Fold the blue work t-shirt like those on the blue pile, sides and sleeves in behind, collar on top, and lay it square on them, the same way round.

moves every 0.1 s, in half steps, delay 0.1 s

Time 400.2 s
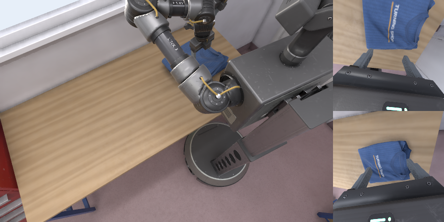C566 R552690470471596504573519566097e631602461 L535696414512598513581483556082e471611387

R502486463504502497500 L417492451503504504500
R503486462504500497503 L413492451502502505503e434500417
R503488462505500498500 L415494450500502504500e440500413
R505488462505500498503 L415496450500504504500e441506407
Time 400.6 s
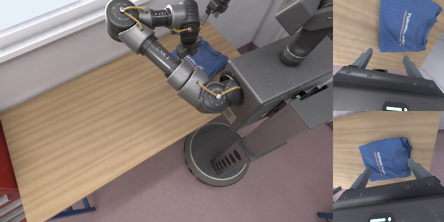C566 R552687463473596507573516566103e630599458 L519695405510598515582484554085e458611371

R507490463505502498500 L418496454e447500399
R506488465504502497500 L419496456500504504504e469464394
R508490466504500497500 L428496461e489442399
R508492470504500497504 L435496464503502504500e494454408
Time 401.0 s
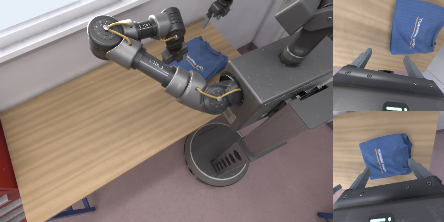C566 R553685456474596511574513566106e629595456 L503695396508599515584485552089e451606351

R510494476504500497500 L448496470501502503500e488486428
R505496480 L456498476501502503500e484506446
R503498486503500499500 L466500483
R502498492 L476500490
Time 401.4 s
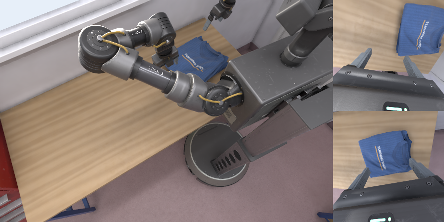C566 R554684452475596513574510566110e628593454 L494694391507598516585486551089e448606339

R503500495 L489500495499500502500
L496500498
hold
hold
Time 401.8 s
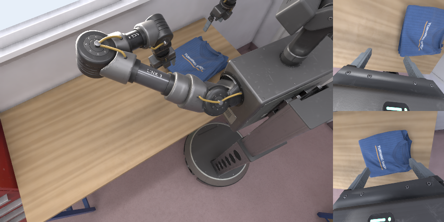C566 R555684451475596513574510566110e627593454 L492694391506599516585486551089e448606338

hold
hold
hold
hold
hold
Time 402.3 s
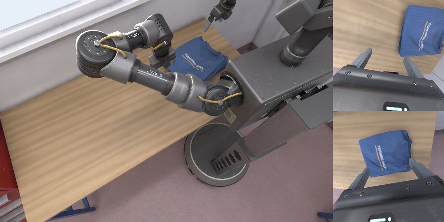C566 R555684451475596513574510566110e627593454 L492694391506599516585486551089e448606338

hold
hold
hold
hold
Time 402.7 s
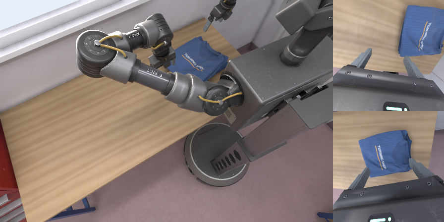C566 R555684451475596513574510566110e627593454 L492694391506599516585487551089e448606338

hold
hold
hold
hold
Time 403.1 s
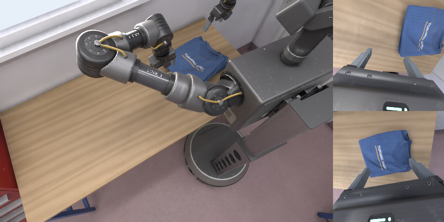C566 R555684451475596513574510566110e627593454 L492694391506599516585487551089e448606338

done
